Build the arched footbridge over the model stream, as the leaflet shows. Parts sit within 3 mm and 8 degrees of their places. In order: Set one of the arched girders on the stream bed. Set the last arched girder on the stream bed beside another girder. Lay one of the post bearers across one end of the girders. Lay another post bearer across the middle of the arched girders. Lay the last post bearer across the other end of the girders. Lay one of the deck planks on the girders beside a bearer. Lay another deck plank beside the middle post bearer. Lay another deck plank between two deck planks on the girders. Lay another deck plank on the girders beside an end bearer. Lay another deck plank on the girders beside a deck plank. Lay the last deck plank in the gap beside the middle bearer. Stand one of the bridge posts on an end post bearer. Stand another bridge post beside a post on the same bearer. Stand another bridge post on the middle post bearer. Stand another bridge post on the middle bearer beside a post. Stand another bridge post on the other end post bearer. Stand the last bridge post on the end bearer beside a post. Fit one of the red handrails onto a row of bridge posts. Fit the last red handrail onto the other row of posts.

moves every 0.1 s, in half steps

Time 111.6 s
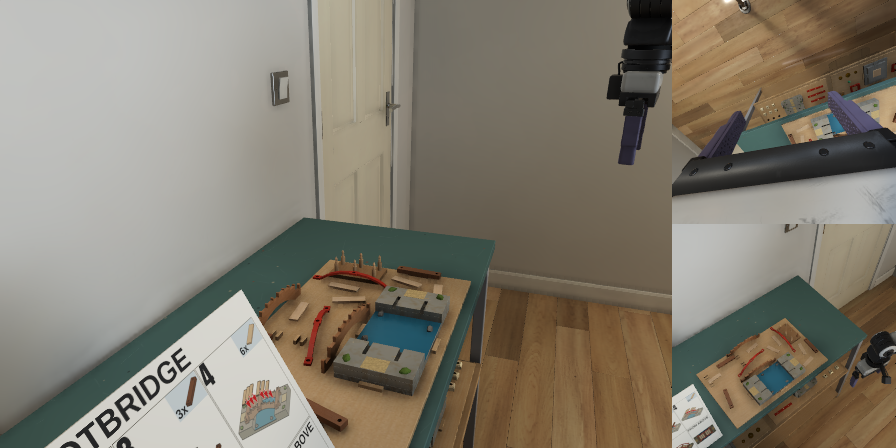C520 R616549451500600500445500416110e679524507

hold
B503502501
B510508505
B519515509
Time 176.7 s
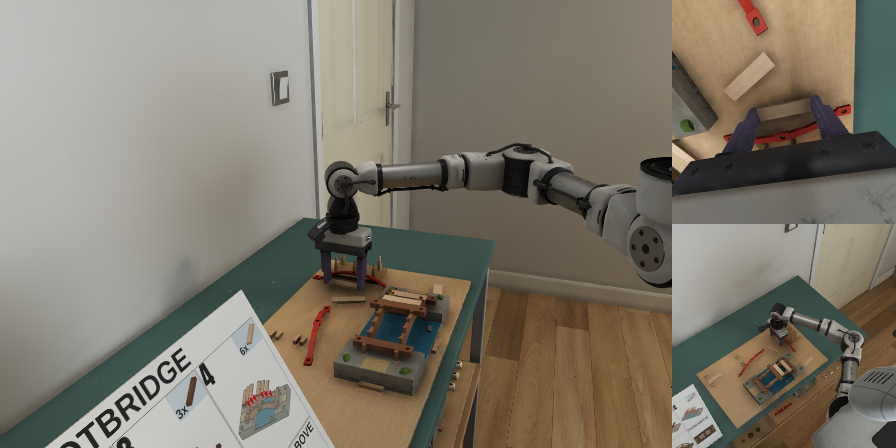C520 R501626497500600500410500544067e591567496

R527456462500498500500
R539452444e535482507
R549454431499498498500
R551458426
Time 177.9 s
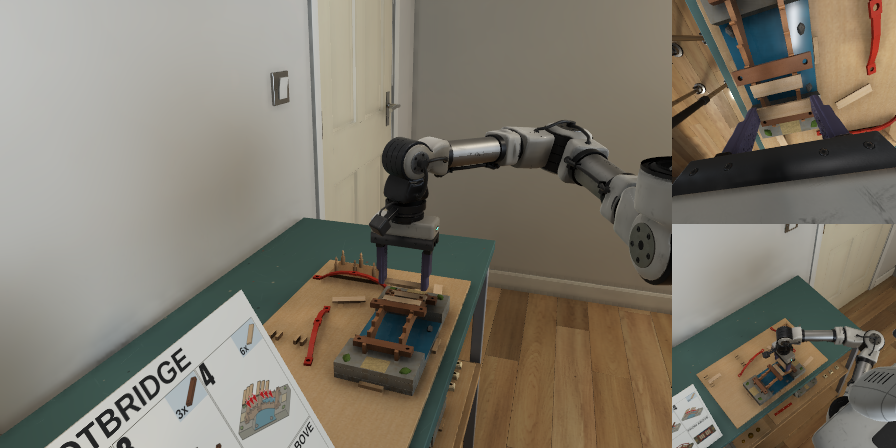C520 R527609459500600500408500540067e609556498

R503512497
hold
R500504500
hold
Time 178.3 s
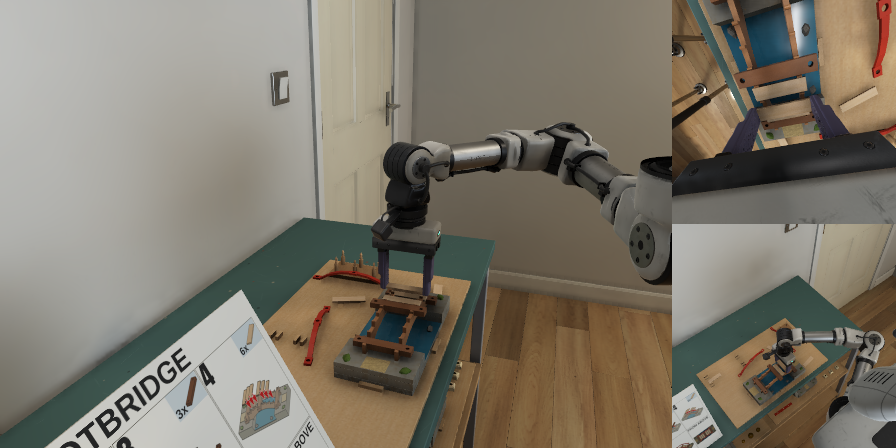C520 R528610459500600499408501540067e609557498

hold
hold
R499506498
R499512498
R500516500
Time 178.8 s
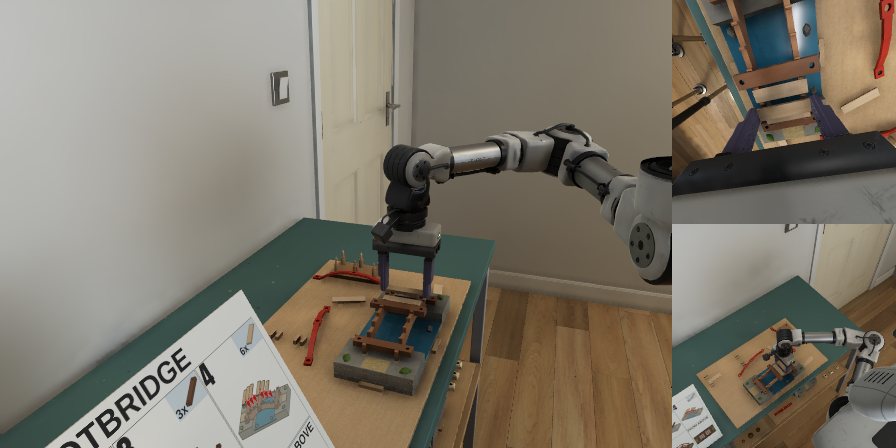C520 R528612458500600499408501540067e609558498

R500518500
R500516500
R500510500
R500506500
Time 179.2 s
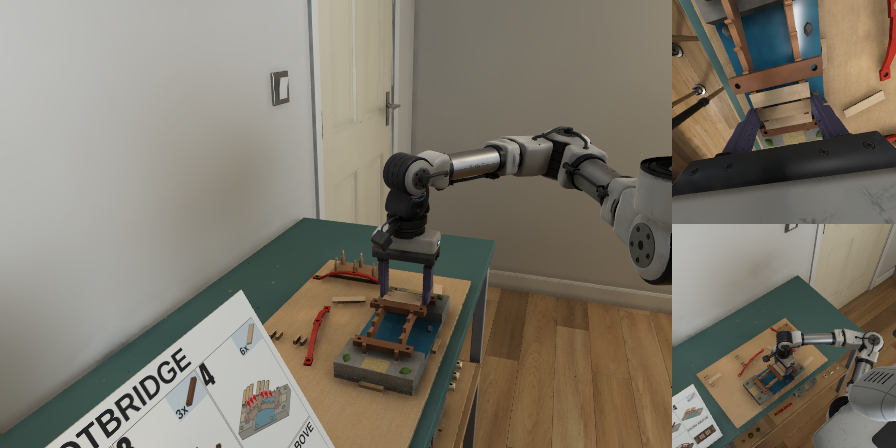C520 R528615458500600499408501540067e609560498

R500502500
hold
hold
R500502500500500500510
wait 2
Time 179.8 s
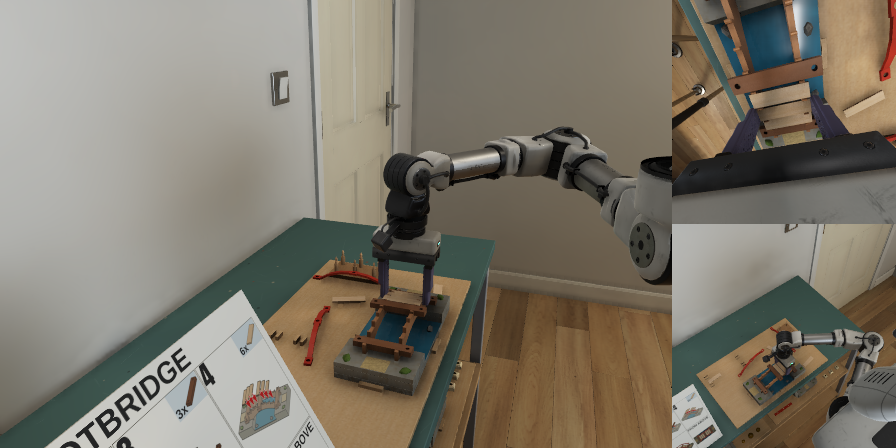C520 R528615458500600500408500540068e609560498

hold
hold
hold
R500496500
R500488500
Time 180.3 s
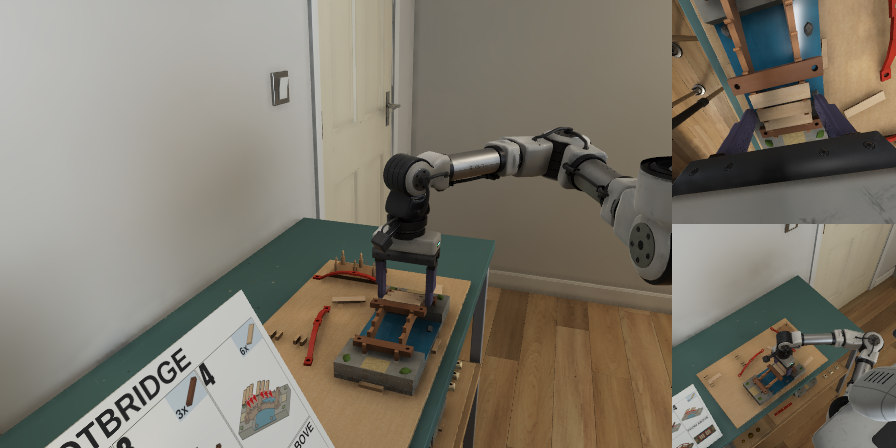C520 R528615458500600500408500540077e609560498

R500480500500500500460
R501472502500500500460
R506476508500500500460
R514488522500498500500
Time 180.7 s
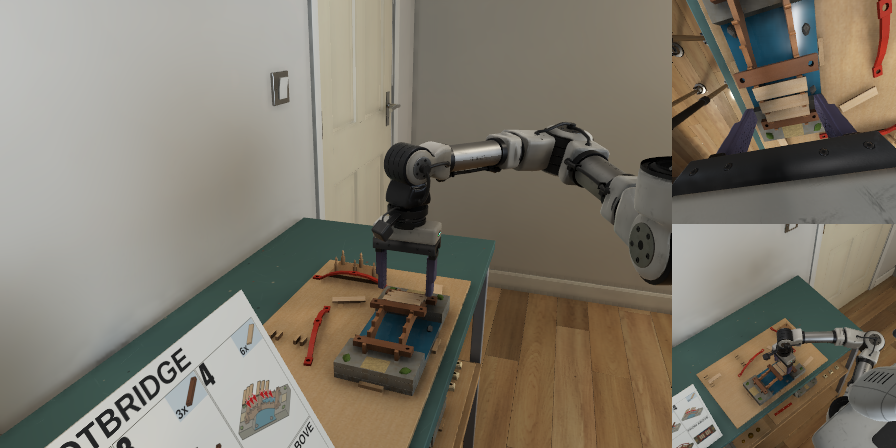C520 R528610459500600500408500540071e610557498

R525500537500494500460
R538512553500492500473
R546520567500490500500
R552526576500490500500
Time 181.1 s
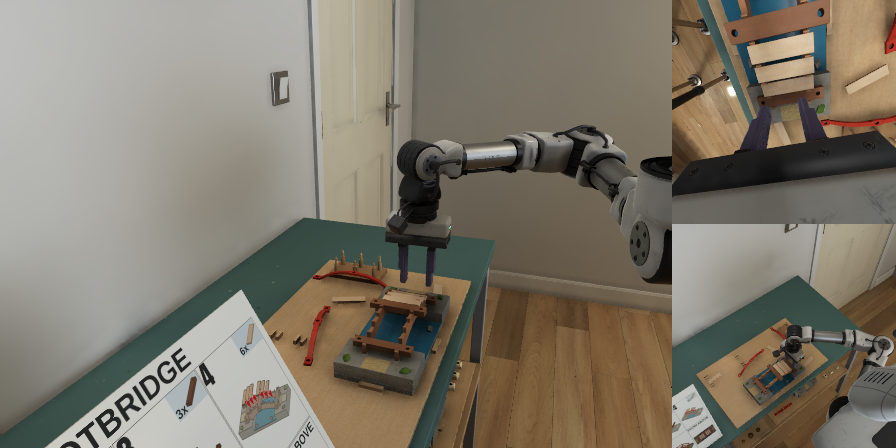C520 R536612470500600500406500535031e621560498

R552530576502490499500
R550534572502488499500
R544532562500490500500
R533530547500494500500e542524491
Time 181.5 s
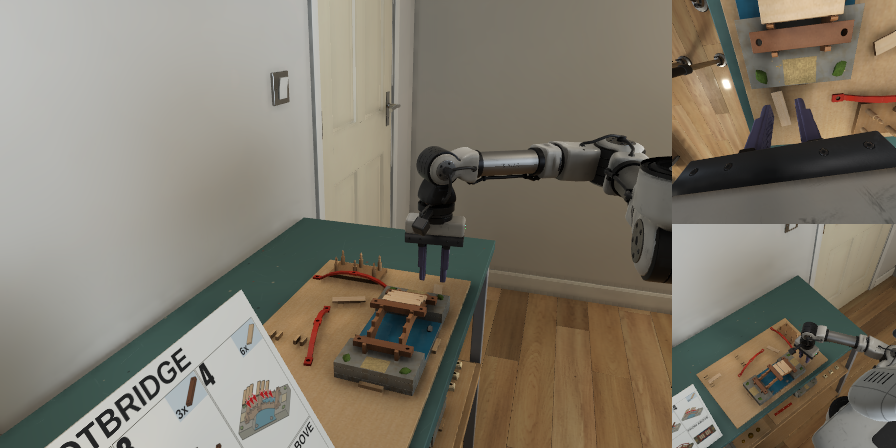C520 R546619485500600500404500527030e636565496

R520524531502496499500e522520495
R508518514
R502510504
R500508500
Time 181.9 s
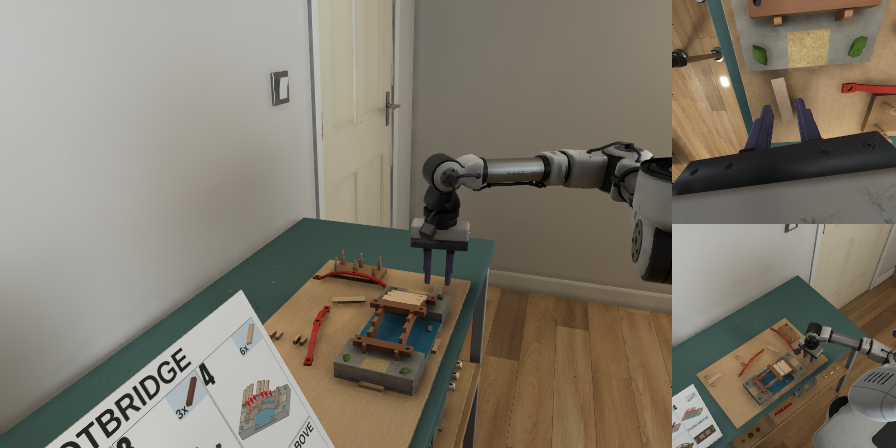C520 R549623489500600500403500525030e639568495

hold
hold
hold
R502506499
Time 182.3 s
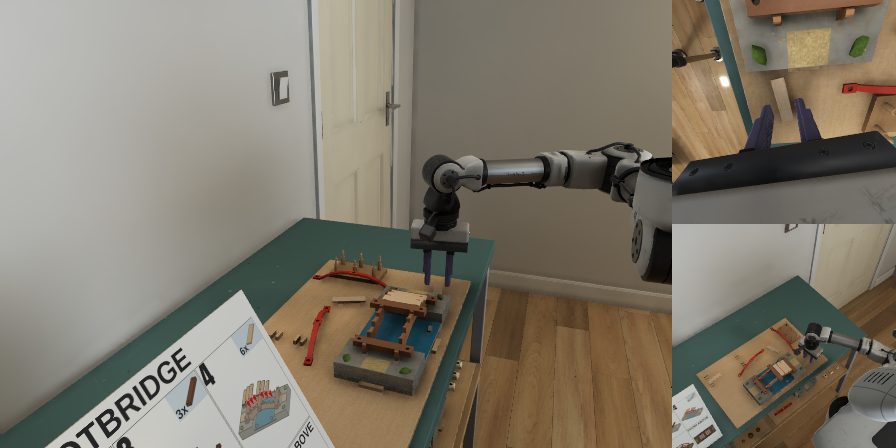C520 R549623489500600500403500525030e639568495

R502512499497500499500
R499520498
R499522498
R500520500
